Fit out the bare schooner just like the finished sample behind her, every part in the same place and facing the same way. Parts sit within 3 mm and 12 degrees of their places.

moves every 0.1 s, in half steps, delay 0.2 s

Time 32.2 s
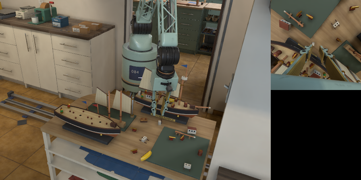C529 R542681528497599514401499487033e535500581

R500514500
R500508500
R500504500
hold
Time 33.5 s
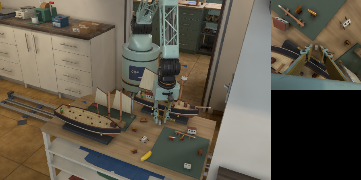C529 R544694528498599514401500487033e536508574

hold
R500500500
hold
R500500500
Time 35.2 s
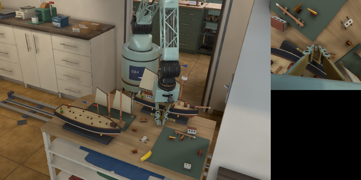C529 R544696528498599514401500487016e536509574

R473438484502502499500
R449438468502506499500
R427446457502506499500
R414458451502506499500
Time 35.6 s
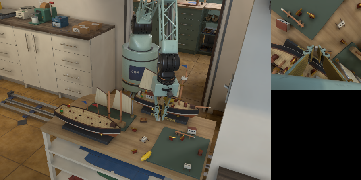C529 R541685526498599513401500488016e533502579

R409466448501508502500
R406474445499510503500
R406480445499512503500
R404482448499512503500
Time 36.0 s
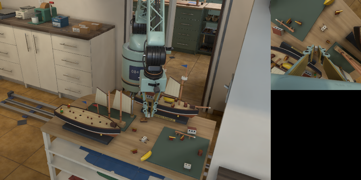C529 R524674516500599514400501493016e521500579

R403484450499512503500
R399486458499514503500
R398484465499516503500
R394482474499516503500
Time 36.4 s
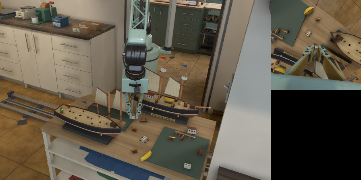C529 R500669503502599515400501504016e504506576

R393484483499516503500
R392484494499518503500
R392482506499518503500
R394480517499516503500
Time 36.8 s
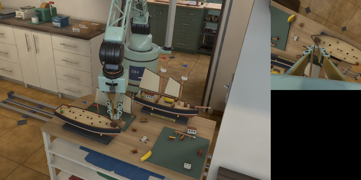C529 R477665497504599515401501517016e490508576

R394482525499514503500
R398482534499514503500
R400484542501512504500
R404484547501512504500
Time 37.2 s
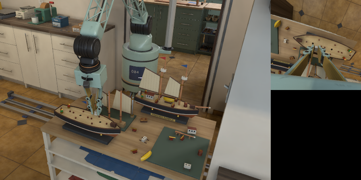C529 R453661501506599513404502529016e476506581

R405488549503510501500
R403490551503508501500
R403498549501508502500
R410508547501506504500
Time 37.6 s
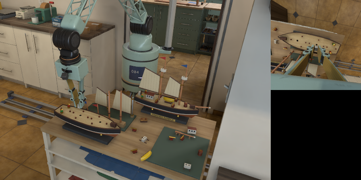C529 R434658510506599513407501536016e466504586

R421520541501506504500
R441532530
R462538519501502502500
R482536510
